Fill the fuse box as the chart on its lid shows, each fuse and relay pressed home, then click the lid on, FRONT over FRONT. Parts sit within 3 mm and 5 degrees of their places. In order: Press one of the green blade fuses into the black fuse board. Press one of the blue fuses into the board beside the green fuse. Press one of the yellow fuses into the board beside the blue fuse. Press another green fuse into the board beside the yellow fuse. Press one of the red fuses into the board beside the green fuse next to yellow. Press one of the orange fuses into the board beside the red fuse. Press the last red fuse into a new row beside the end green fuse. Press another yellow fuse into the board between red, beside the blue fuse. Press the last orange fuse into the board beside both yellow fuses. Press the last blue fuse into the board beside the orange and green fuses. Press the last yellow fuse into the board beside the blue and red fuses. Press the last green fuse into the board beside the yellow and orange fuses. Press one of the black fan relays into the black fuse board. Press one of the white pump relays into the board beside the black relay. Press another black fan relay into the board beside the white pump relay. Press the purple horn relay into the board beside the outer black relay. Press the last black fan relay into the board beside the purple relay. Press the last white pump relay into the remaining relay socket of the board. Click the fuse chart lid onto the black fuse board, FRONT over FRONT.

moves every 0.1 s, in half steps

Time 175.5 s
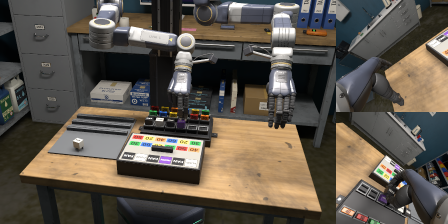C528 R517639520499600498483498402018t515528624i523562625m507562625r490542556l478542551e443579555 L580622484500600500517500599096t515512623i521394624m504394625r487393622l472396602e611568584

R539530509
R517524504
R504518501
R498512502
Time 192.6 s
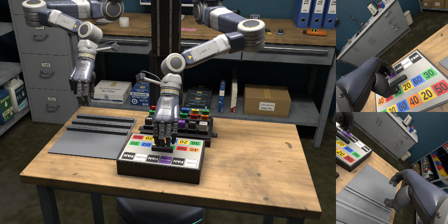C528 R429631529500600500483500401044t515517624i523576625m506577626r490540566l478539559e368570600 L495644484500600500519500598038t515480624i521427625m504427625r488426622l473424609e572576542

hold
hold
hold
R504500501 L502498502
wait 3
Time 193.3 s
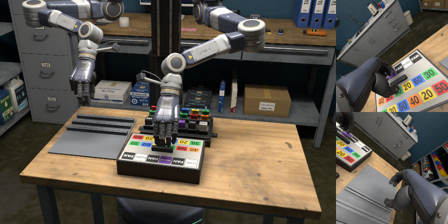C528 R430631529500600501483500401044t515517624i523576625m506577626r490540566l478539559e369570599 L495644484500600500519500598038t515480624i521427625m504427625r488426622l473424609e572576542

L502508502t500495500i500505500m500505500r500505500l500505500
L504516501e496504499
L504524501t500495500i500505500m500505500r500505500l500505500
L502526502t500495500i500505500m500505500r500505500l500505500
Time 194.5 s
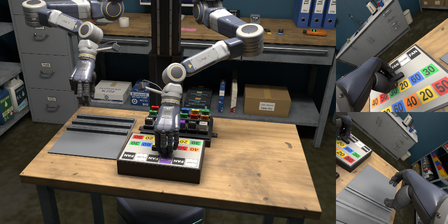C528 R430631529500600500483500401044t515517624i523576625m506577626r490540566l478539559e369570599 L496652484500600500519500598012t515468625i521440626m504440626r487441622l472441609e571581542

Lt501485495i500509497m501505498r500504498
Lt502480492i499512496m500506498r500505498
Lr501504499
L500498502t502480493i499511496m500506498l500501500
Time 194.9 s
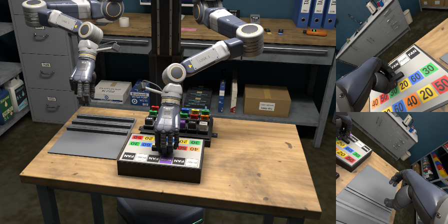C528 R430631529500600501483500401044t515517624i523576625m506577626r490540566l478539559e369570599 L496652484500600500519500598009t515466624i521442625m504442625r487442622l472445609e571581542

L500484502
L500464502e499476496
L502434504t501480493i500512496e506458497
L503412510e510456501
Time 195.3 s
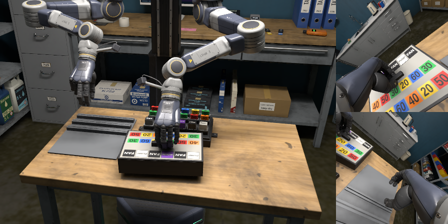C528 R430631529500600501483501401044t515517624i523576625m506577626r490540566l478539559e369570599 L496645484500600500519500598009t516466624i521441626m504442625r488444622l472446609e572576542

L508406527e521452507
L512416549502502500500e528454515
L520444574e537464521
L526474593e548482528
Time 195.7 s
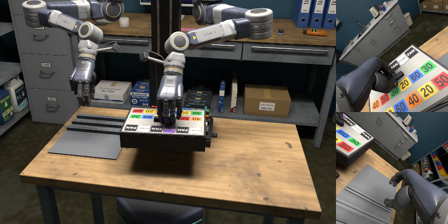C528 R430631529500600501483501401044t515517624i523576625m506577626r490540566l478539559e369571599 L499629493500600500520500598009t516466624i522442626m504442625r488444622l472446609e579566545

L529492603e548490530
L530498605500502500500e542490531
L528500605e538496529
L527500603e534498528
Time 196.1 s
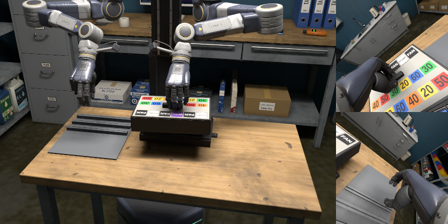C528 R430631529500600501483501401044t515517624i523576625m506577626r490540566l478539559e369570599 L504628513500600499521500598009t516466624i522442626m504442625r488444622l472446609e589564552

L524504596e531500524
L521514582502502500500t499480493r500502499e523508519
L513528557e509518509
L508536531e502522502
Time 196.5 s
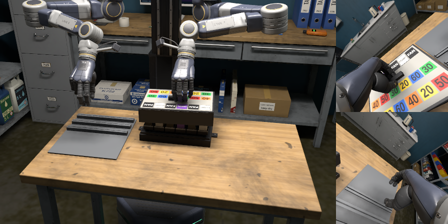C528 R430631529500600500483500401044t515517624i523576625m506577626r490540566l478539559e369570599 L509631533500600500522500598009t516466625i522442626m504442625r488443622l472446609e593566557

L504532514
L501522504
L500514502
L500510502
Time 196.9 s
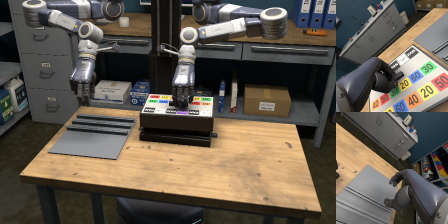C528 R430631529500600501483501401044t515517624i523576625m506577626r490540566l478539559e369570599 L510637534500600500522500598009t516466625i522442626m504442625r488443622l472446609e593570557

L500506502
hold
L500498502
hold
L500498502
L500502500500502502500
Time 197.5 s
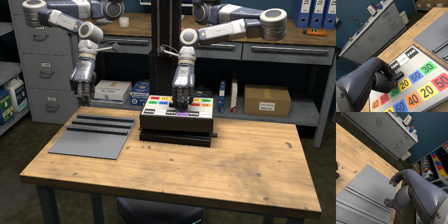C528 R430631529500600501483500401044t515517624i523576625m506577626r490540566l478539559e369570599 L510638534500600500522500598009t516466625i522442626m504442625r488443622l472446609e593571556

L498508498502506502500
L500512498502504502500
L500514502
L500514502
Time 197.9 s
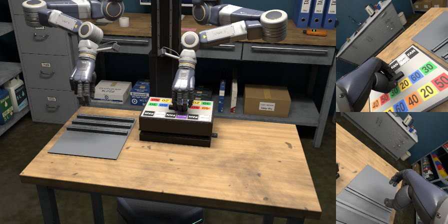C528 R430631529500600501483500401044t515517624i523576625m506577626r490540566l478539559e369570599 L510641534499600502524499597009t516466625i522442626m504442625r488443622l472446609e594572557

L500514502r500501500
L500512502
L501512504e500504498
L501512504e496502497
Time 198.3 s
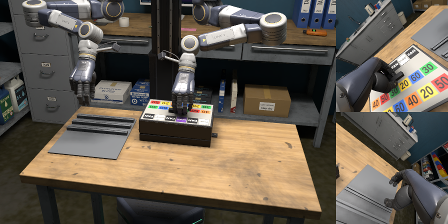C528 R430631529500600501483500401044t515517624i523576625m506577626r490540566l478539559e369570599 L510644534499600502524499597009t516466625i522442626m504442625r488443622l472446609e594574557

L502512504
L504512501
L504518503
L506522503
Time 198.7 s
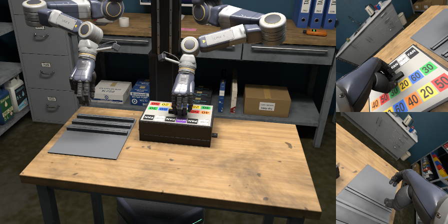C528 R430631530500600500483500401044t515517624i523576625m506577626r490540566l478539559e369570599 L509645534498600501524500597009t516466625i522442626m504442625r488443622l472446609e594575558

L506526503t501480492r500503499
L508528503
L508532503
hold
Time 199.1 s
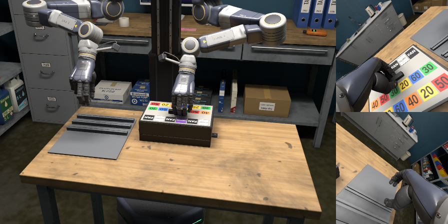C528 R429631530500600500483500401044t515517624i523576625m506577626r490540566l478539559e369570599 L509645534498600500524500597009t516466624i522442625m504443625r487444622l472446609e595576558

hold
L506520503t501484495i499508497m500503499
L502510502t500495499i500503500m500501500r500501500
L500504502t500501500i500499500m500499500r500499500l500499500
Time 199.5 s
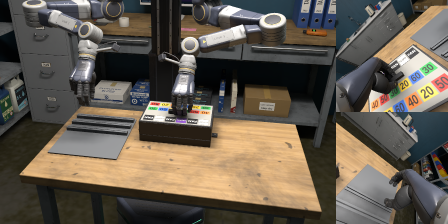C528 R429632529500600501483500401044t515517624i523576625m506577626r490540566l478539559e369571599 L509645534498600501524499597009t516467624i522443625m504443625r487444622l472446609e594576558

L500494502t500502500i500497500m500498500r500497500l500497500
L501476504t500502500i500495500m500496500r500496500l500496500e498480496
L501452504t500503500i500495500m500495500r500495500l500495500e502460498
Re500500498 L501426504t500511499i500488500m500487500r500485500l500483500e502448502
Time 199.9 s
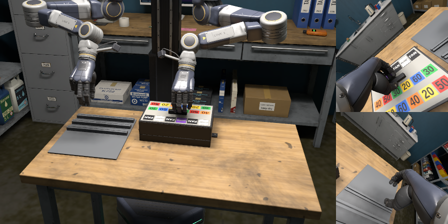C528 R430631529500600501483501401044t515517624i523576625m506577626r490540566l478539559e369570599 L509640534499600502524499597017t516470625i522438625m504439625r487440622l472442609e594571557

L506410501500498500500t499516500i500482500m500482500r500480500l499481501e505444511
L535422487500496500500l499484501e529446541
L567448473498496500500i499492500l501489499e556458575
L588472464498496500500t500502500
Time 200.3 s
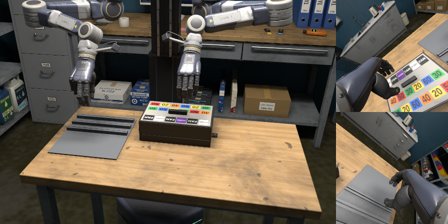C528 R429631529500600501483501401044t515517624i523576625m506577626r490540566l478539559e369570599 L516624530499600501522499598049t515485625i521421625m504422625r487421622l471421610e601560566

L596490461500496500500
L598498461500496500500e544496591
L594500462498496500500e530496579
L581500467498496498500e522496562
